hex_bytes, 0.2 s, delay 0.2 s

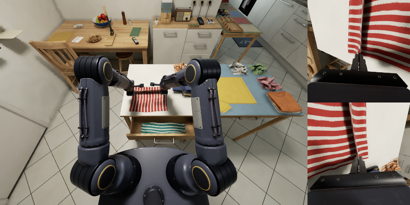R 75 695 592, 0 87 50, 0 -50 87, 2. L -168 695 581, -1 87 50, 0 50 -87, 2. Base. Head 0 56. Camera 1572, 0 83 56, 100 0 0

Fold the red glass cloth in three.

7FB79584E800800800FFF7FE86C848800800800FFF800800800800800
